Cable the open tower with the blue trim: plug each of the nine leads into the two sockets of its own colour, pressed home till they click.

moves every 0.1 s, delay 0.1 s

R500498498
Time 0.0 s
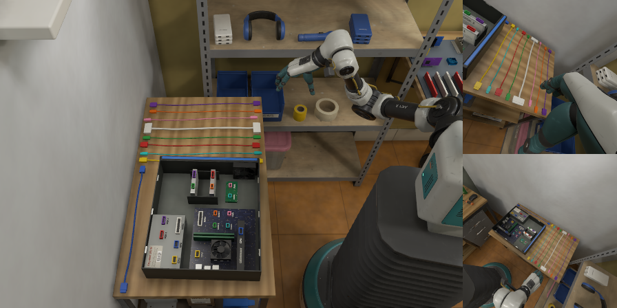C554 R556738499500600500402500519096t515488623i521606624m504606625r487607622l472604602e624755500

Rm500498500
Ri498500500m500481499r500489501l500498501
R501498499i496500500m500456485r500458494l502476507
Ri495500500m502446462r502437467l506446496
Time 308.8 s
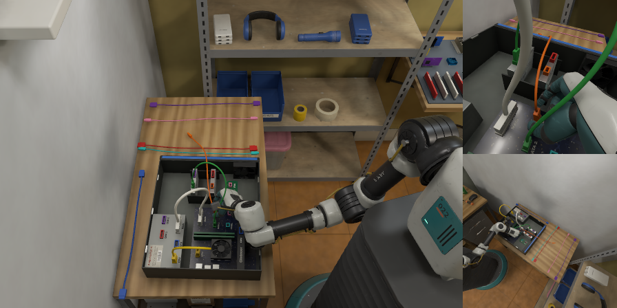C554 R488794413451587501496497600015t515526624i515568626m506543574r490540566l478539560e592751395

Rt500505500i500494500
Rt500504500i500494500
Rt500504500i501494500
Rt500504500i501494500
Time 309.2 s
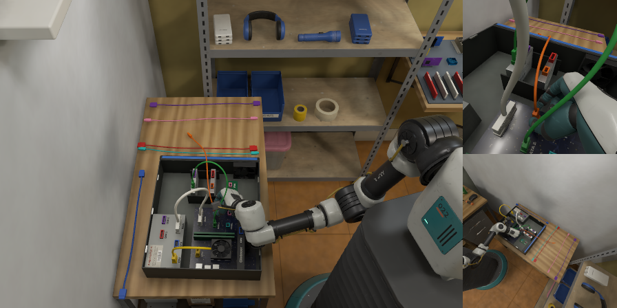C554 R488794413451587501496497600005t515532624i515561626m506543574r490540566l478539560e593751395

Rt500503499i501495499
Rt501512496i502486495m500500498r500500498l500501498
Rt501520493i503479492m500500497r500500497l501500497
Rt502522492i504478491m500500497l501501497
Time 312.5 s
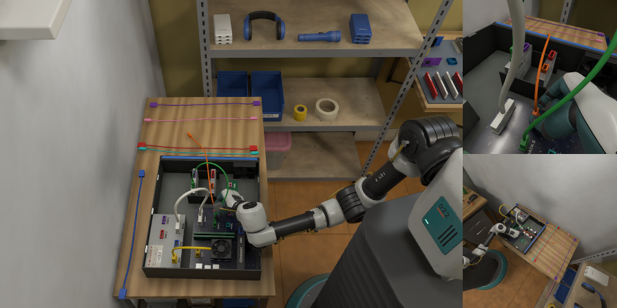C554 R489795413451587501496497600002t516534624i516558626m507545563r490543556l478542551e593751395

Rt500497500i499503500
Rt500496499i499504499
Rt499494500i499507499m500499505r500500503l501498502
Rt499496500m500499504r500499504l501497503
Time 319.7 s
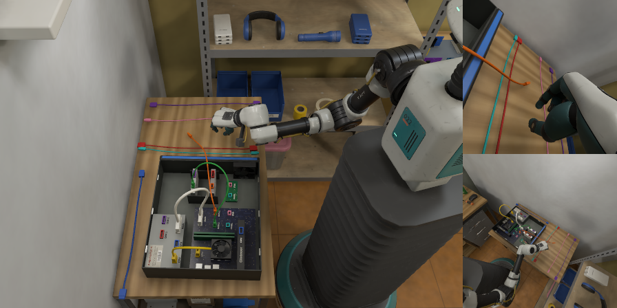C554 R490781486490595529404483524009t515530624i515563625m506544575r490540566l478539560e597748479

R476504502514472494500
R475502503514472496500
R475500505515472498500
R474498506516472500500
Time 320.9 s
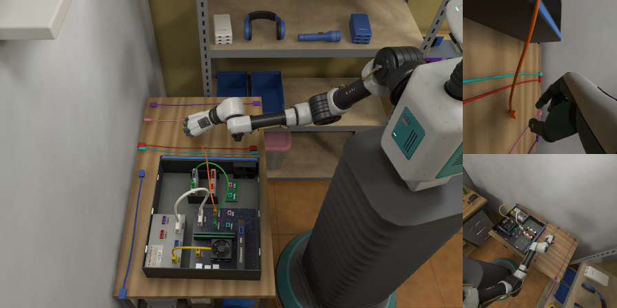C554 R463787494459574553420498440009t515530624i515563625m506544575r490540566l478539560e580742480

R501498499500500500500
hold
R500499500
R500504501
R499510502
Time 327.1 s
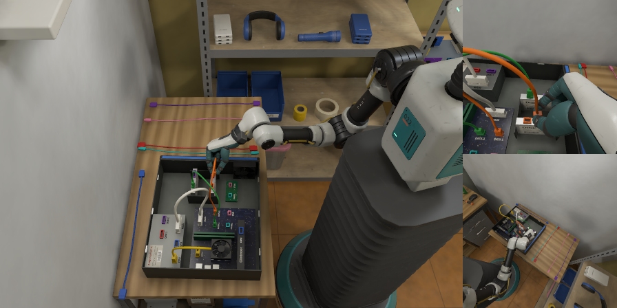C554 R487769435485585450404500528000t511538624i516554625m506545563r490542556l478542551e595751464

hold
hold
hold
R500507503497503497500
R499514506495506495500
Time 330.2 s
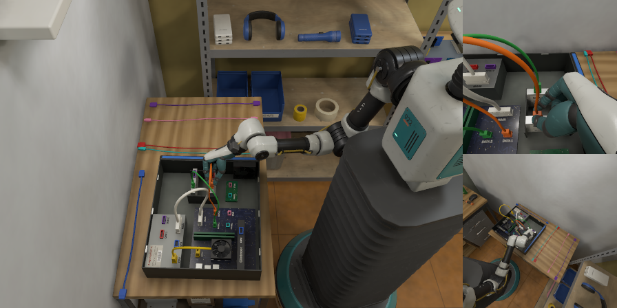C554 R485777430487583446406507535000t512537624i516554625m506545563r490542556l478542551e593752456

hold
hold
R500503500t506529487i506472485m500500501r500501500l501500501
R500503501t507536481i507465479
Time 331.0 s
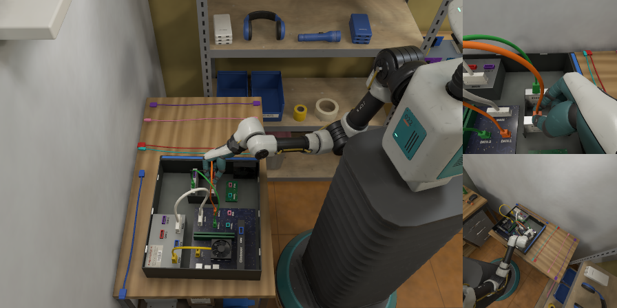C554 R485777431487583446406508535000t512538624i517553625m506545563r490543556l478542551e593752457

R501508500
R501510500
R501511500
R501512500
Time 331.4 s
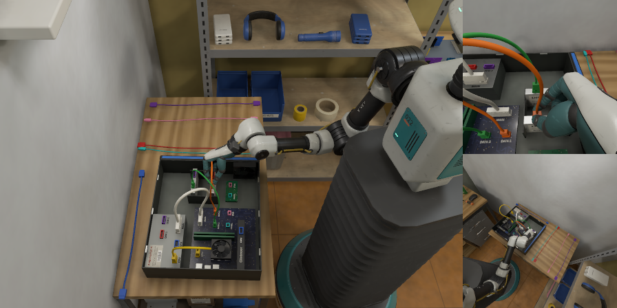C554 R485777431486583446406507534000t512538624i517553625m506545563r490543556l478542551e593752457

R501513500
R502514499
R502514499
hold
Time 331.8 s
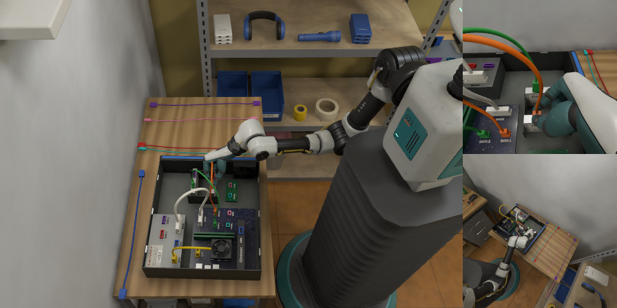C554 R485779431486583446406507534000t513538624i517553625m506545563r490543556l478542551e593752457

hold
R502507500
R502504500
R501502500
R501500500t507536481
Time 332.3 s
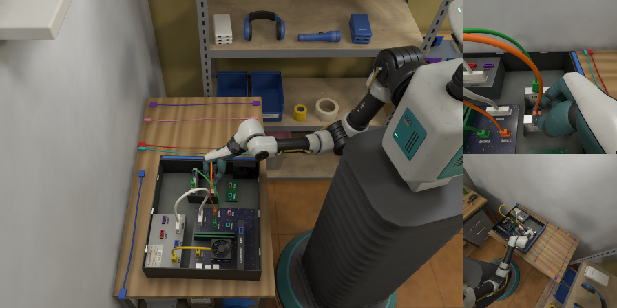C554 R485778431487583446406507534000t513538624i517553625m506545563r490543556l478542551e593752457

Rt506527488i505474486m500500502r500499502l500499501
Rt504508497i501494496m500499504r500498506l501499503
Rt503494501i498509500m500499509l501498507
Rt503492501i498511500m500499505r500499507l500499505
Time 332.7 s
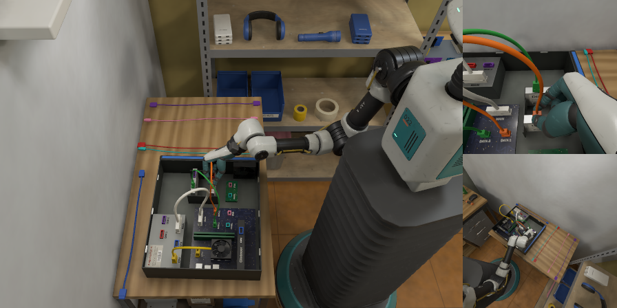C554 R485778431487583446406508534000t513537624i517555625m506544566r490541560l479541553e593752457

Rt503491501i498510501
Rt501495500i499505500m500500502r500499503l500500502
Rt500499500i500501500
R501497498i500499500r500500501
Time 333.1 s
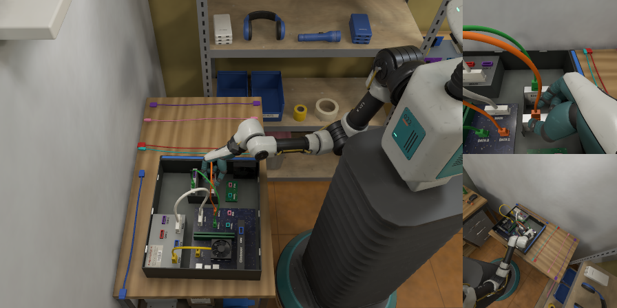C554 R485779431487583446407508535010t516529624i515565625m507544571r490540566l478540558e593752457

R501495498m500500502l500500501
R500491499
R500486499m500500502
R500482501
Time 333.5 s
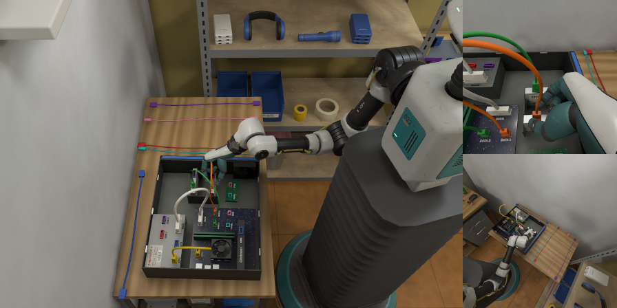C554 R485777431487583446407508535009t515530624i515564625m507544573r490540566l478540559e593752457

R502479506
R504477512
R505477516
R505476516
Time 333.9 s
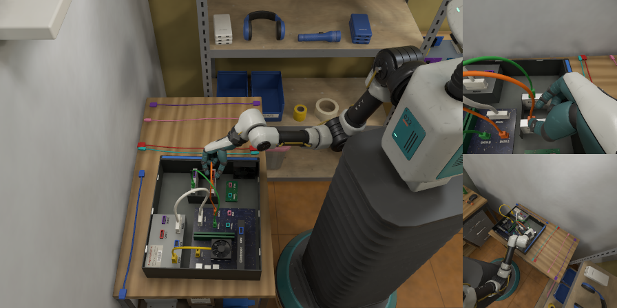C554 R486769434487583446407508535009t515530624i515564625m507544574r490540566l478540559e592751461

R505476516
R505478514
R504486509
hold
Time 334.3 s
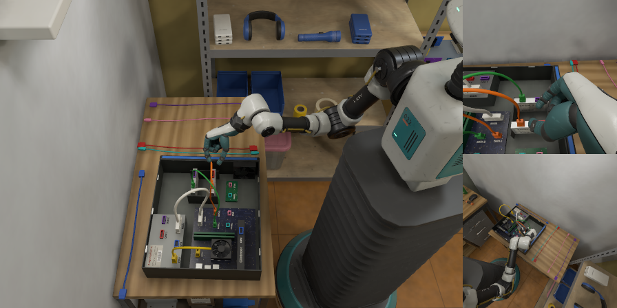C554 R487760441487583446406508535009t515530624i515564625m507544574r490540566l478540559e591749472

hold
hold
R501493507t500498500i500502500
R503490518501501498500
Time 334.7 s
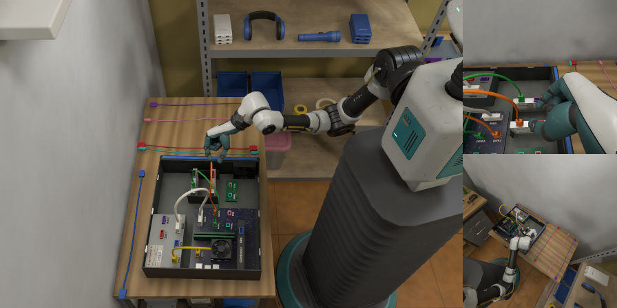C554 R488759441487583446406508535009t515529624i515564625m507544574r490540566l478540559e591748474

R507499533504504494500
R510513542507507489500
R513523549510509486500
R515526553512510485500
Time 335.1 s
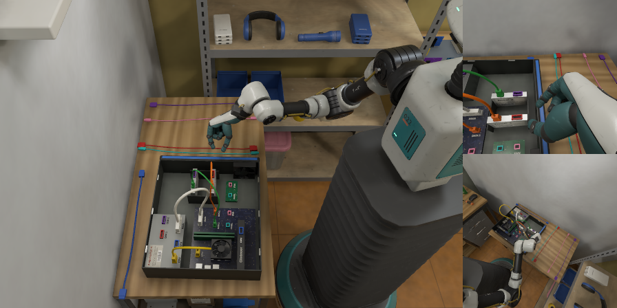C554 R491761456493588453410515541012t515528625i515566625m507544574r490540566l478540559e591743487

R517526556513511484500
R518523558513512485500
R519517559513512486500
R520513560514512486500
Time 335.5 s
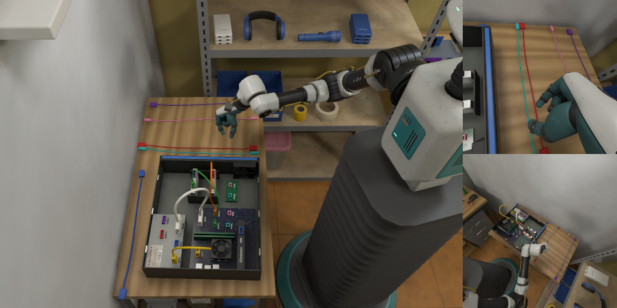C554 R498772481506595469423524559012t515528625i515566625m507544574r490540566l478540559e592735500

R521507560514513487500
R522503560515514488500
R522497560515514489500
R522493560516514489500
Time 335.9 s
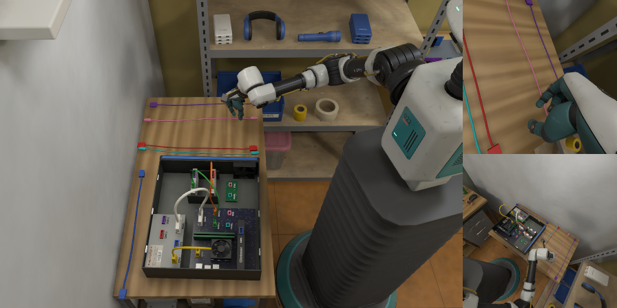C554 R507776507519597486440523577012t515528625i515566625m507544574r490540566l478540559e593726511

R522487560516514490500
R521483558516514491500
R519479553516513492500
R518478546515512493500
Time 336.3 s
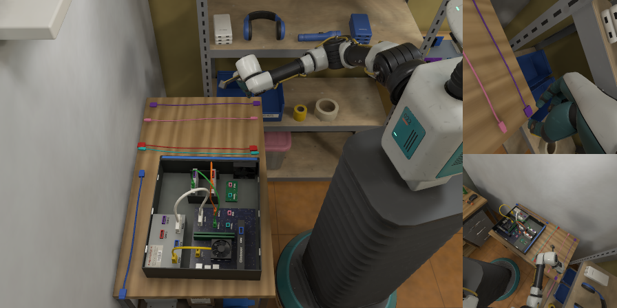C554 R516770532531595502459511591012t515528625i515566625m507544574r490540566l478540559e592714519

R514480536513510495500
R510484524509507497500
R506490512505503498500
R503495504502501499500
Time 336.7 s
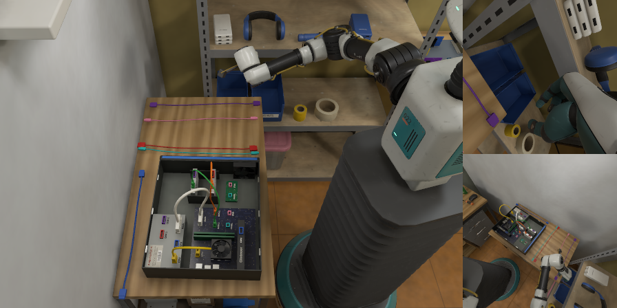C554 R521763547537592513472498596012t515528625i515566625m507544574r490540566l478540559e591707523

hold
hold
B500500501
B502501508
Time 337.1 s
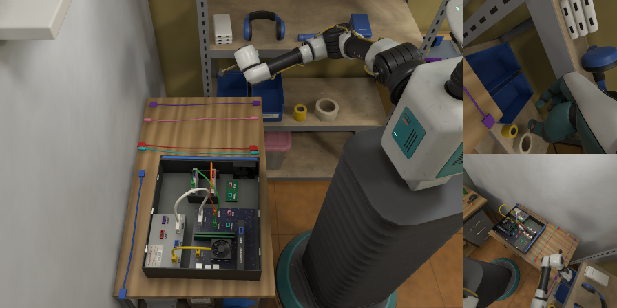C554 R521763547538592513472498596012t515528625i515566625m507544574r490540566l478540559e591706524

R500498499 B506502521
B510504536
B514505550
B517507561
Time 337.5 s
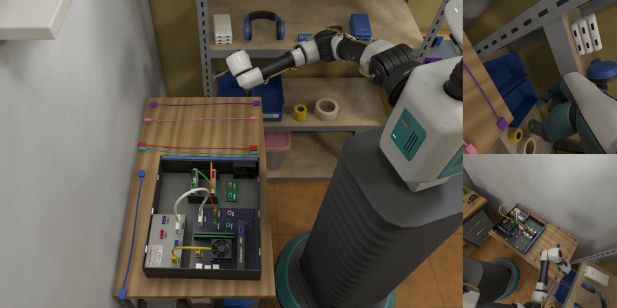C554 R509763538537592516465498594012t515528625i515566625m507544574r490540566l478540559e582706520

B519508570
B520509575
B520509577
B519509574
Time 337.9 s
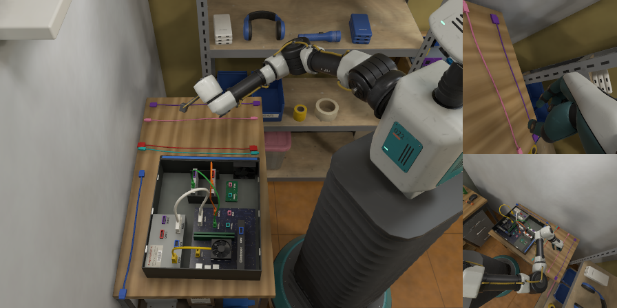C554 R478763506533592523447498585012t515528625i515566625m507544574r490540566l478540559e556706505

B518508570
B516507561
B514505550
B510504536
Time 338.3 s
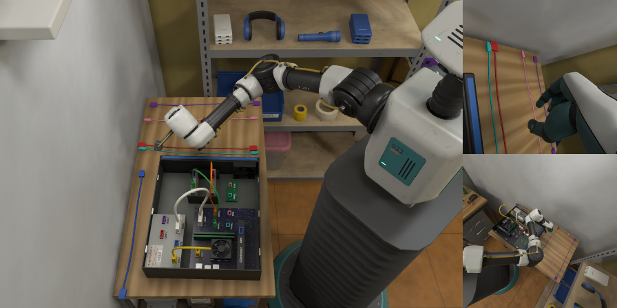C554 R457763471528591529432498573012t515528625i515566625m507544574r490540566l478540559e532706484

B506502521
hold
hold
hold
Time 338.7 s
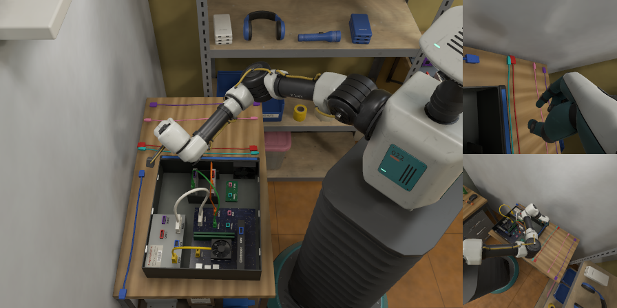C554 R452763460527591531428498569012t515528625i515566625m507544574r490540566l478540559e524706475

hold
hold
hold
R506504506501502498500
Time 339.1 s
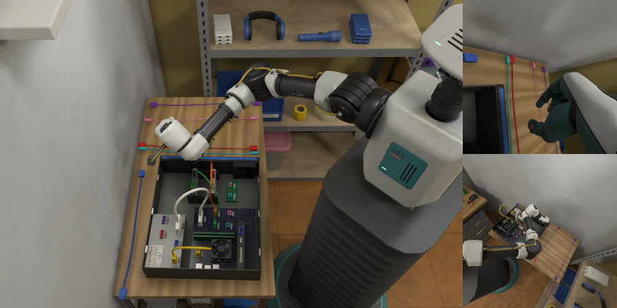C554 R452763461526592530428498569012t515528625i515566625m507544574r490540566l478540559e524706475

R512511515502504495500
R520519525502506492500
R527524532503508489500
R534526539504511488500
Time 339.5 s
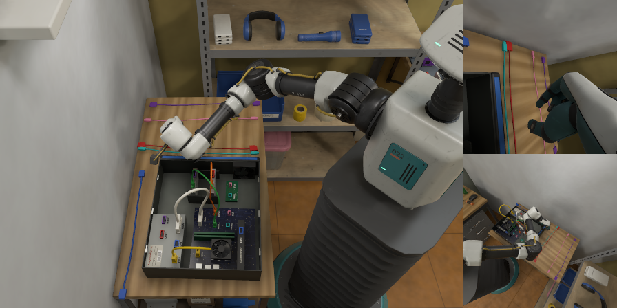C554 R458769468536588531432502574012t515528625i515566625m507544574r490540566l478540559e525706476

R538526543505513487500
R541522545505513488500
R543519546505513488500
R545514547506514488500
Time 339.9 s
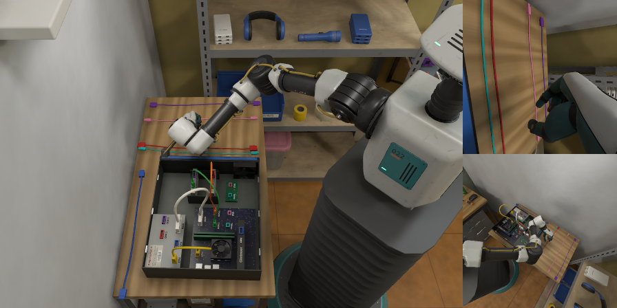C554 R474780486556578528447507585012t515528625i515566625m507544574r490540566l478540559e528705480

R546511546506515488500
R547506545507514489500
R548502546507515490500
R548498546508515491500
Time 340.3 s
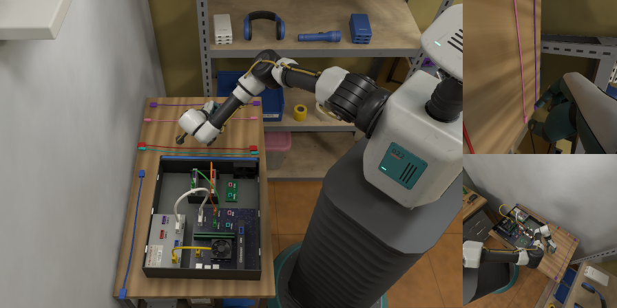C554 R493784506573565521467506594012t515528625i515566625m507544574r490540566l478540559e532702484

R548496544508515492500
R544499538507513494500
R536503530506511496500
R524509516504506497500
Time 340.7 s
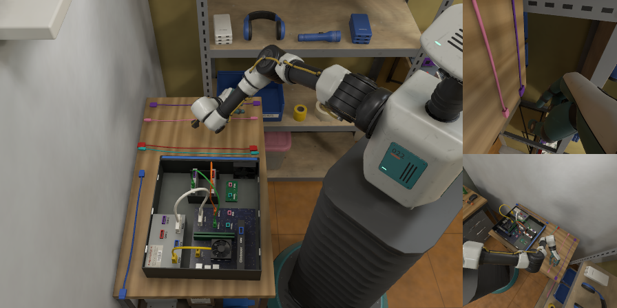C554 R511785523582556511487499599012t515528625i515566625m507544574r490540566l478540559e535700487

R513512503
R506507497
R502501497500500500500
hold
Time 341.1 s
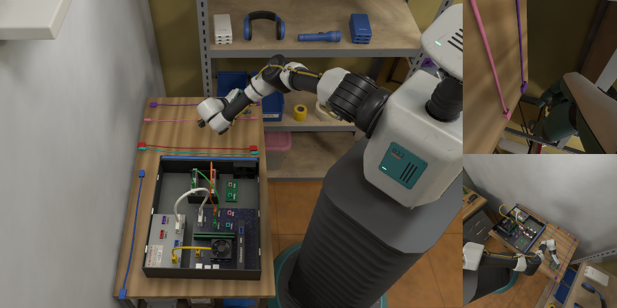C554 R516789526583554509491497600012t515528625i515566625m507544574r490540566l478540559e540709486

hold
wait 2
R501496498
R501495498
hold
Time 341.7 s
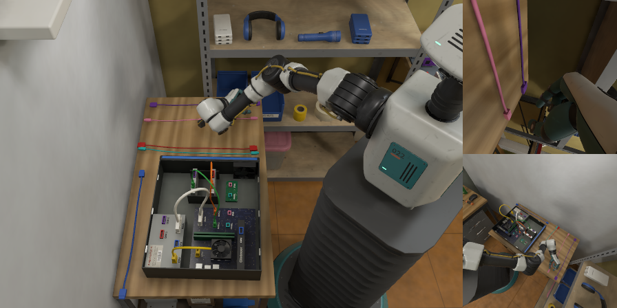C554 R516789526583554509491497600012t515528625i515566625m507544574r490540566l478540559e540709486

hold
hold
R502504498t500501500i500499500
R504510498500501501500
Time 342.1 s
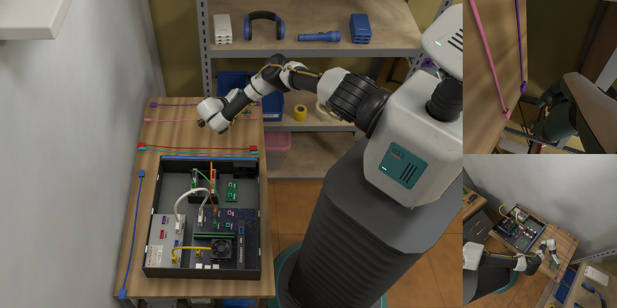C554 R516789526583554509491497600012t515528625i515566625m507544574r490540566l478540559e540708486

R507517496500502500500
R508520496
R508521495
R507517497
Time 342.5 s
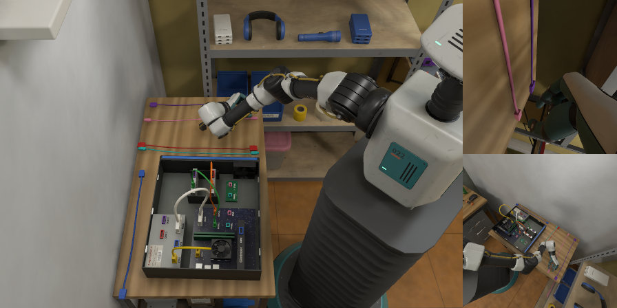C554 R518796525584555507493497600011t515528625i515565625m507544574r490540566l478540559e542718480

R506512498
R506508498
R504503498
hold
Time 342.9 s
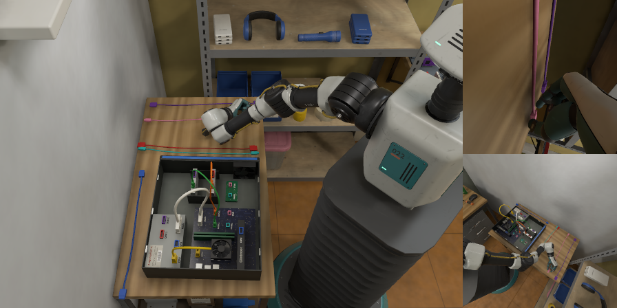C554 R520802525584554508493497600011t514529624i515565625m507544574r490540566l478540559e543725474

hold
R502500498
Rt503500500
hold
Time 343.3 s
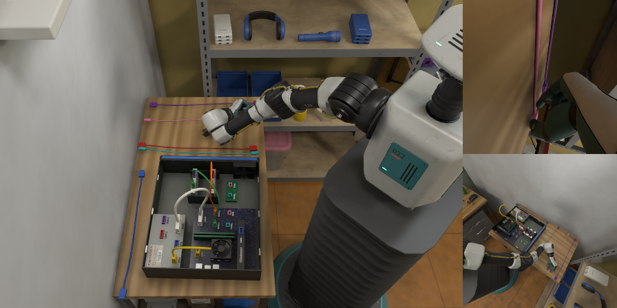C554 R520802525584554508493497600010t513529624i515565625m507544574r490540566l478540559e543725474

R502501498t504500500
Rt503505500i500495500
Rt502505500
Ri501495500
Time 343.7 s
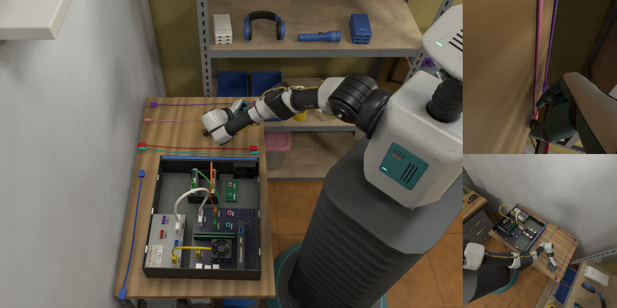C554 R520802525584554508493496600010t513529624i515564626m507544574r490540566l478540559e543726473

Rt502505500i501493500
Rt502505500i501493499
Rt502505500i501492499
Rt501505500i501491499
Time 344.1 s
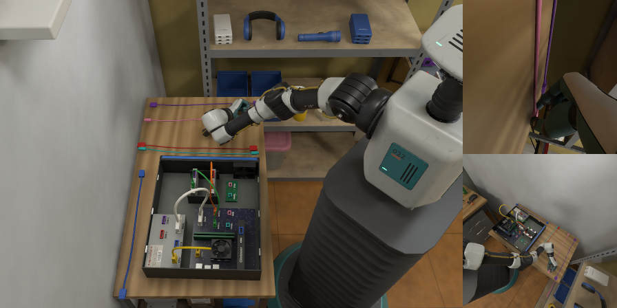C554 R520802525584554508492496600004t513534625i515562627m507544574r490540566l478540559e543726473

Rt501505500i501491499
Rt501503499i501493498
Rt502507497i502489496m500500498r500500498l501500499
Rt503511496i503485494m500500497r500500497l501500497
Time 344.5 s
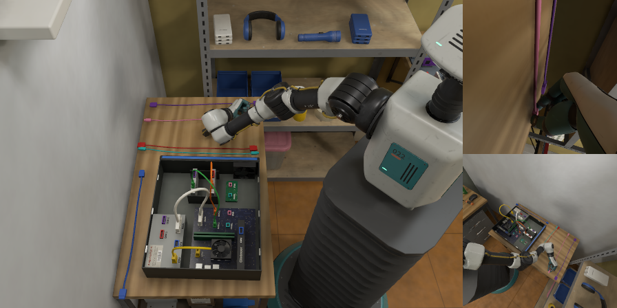C554 R520802525584554509492496600001t513536625i515560627m507544574r490540566l478540559e543726473

Rt502510497m500500497r500500497
Rm500500497r500500497l501500498
Rm500500497r500500497l500500498
Rm500500497r500500497l500500498
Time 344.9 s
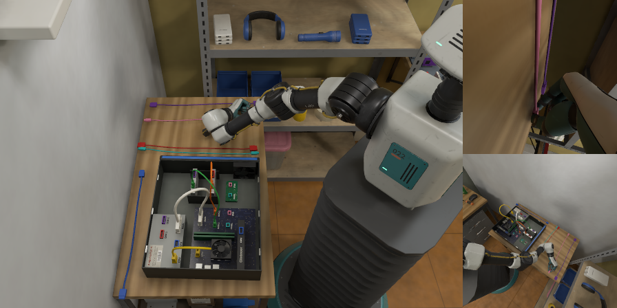C554 R520802526584554509492496600000t514538624i515560626m507544571r490540563l479540556e543726473

hold
Rm500500497r500500497l500501498
R501497498500500500500
R502497497m500500497r500501497l500501498
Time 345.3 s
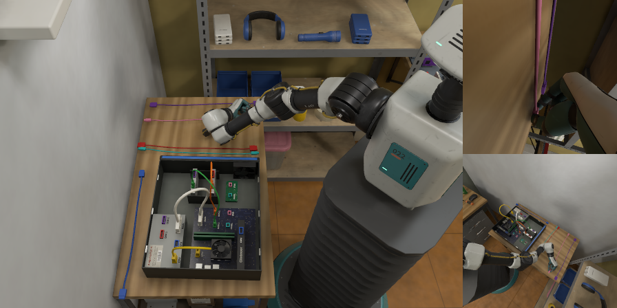C554 R520802526584554509492496600000t514538624i515560626m507544567r490540559l479540553e543726473

R502497496499501500500
R502494496498501501500i502487496m500500497l500501498
R502489497i502486496m500501498r499501499
R501484499t501508497i501488496
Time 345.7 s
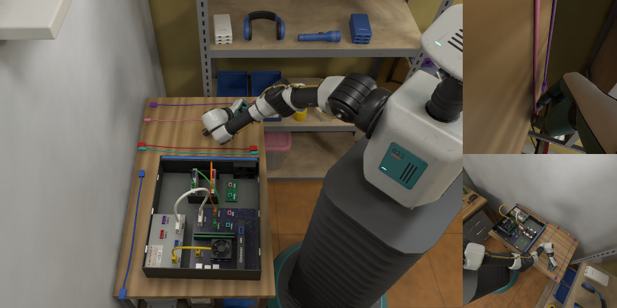C554 R520801525584554507493497600000t514537624i516559626m507544564r490541557l478541551e543724475

R501483499t501506498i501491497r499502500l500500501
R500487499t501505499i501493498m500500502r500501501l501499502
Rt502507498m500499503r500500502l501499503
Rm500499503r500499502
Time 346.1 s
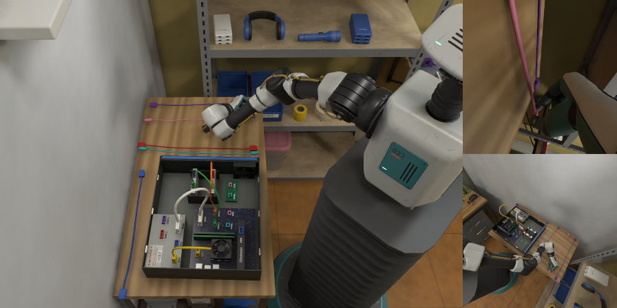C554 R520797525583555508493497600001t514535625i516558626m507545564r490542557l478541552e544717482

R501497498t501507498m500499503r500499502
hold
R501496498t501508498i501492498
R498491499t501509497i501491497m500501499r500501500
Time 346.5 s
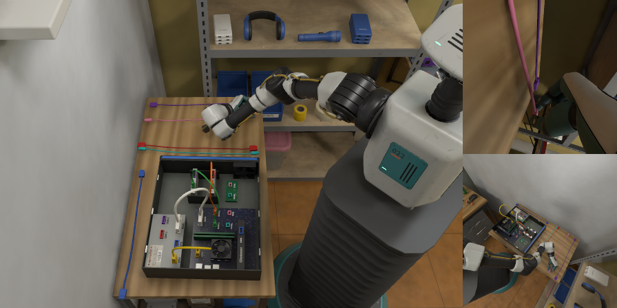C554 R520797525584555507493497600000t514536624i516558626m507544567r490541560l479541554e544717482

R494484498499500500500i501490497r500501499l500500499
R487476494498499500500m500501498r500501498
R481471489
R474468484499500500500t502510498m500500498
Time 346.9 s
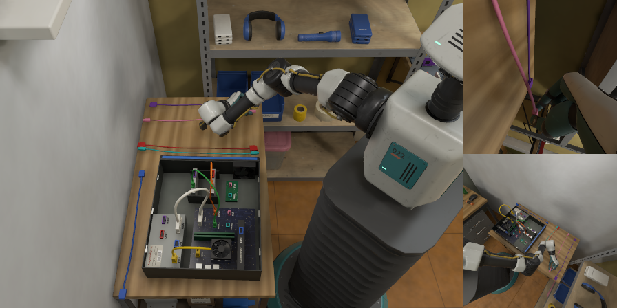C554 R517791524584555507492499600001t514536624i516558626m507545566r490542558l478541553e542711485

R470468480t501509498r500500499l500501499
R470470479499500500500
R475472481
R482477485
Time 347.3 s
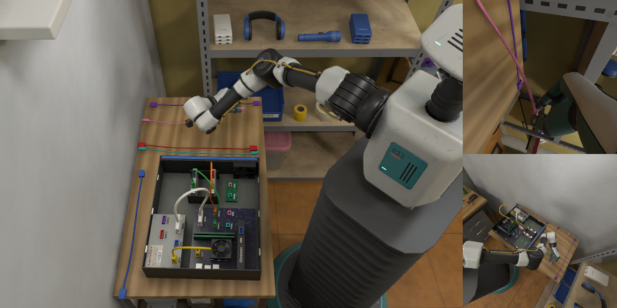C554 R505779516583555507492500600001t514536625i516558626m507545564r490542557l478542552e533702485

R488482489
R495489493
hold
hold
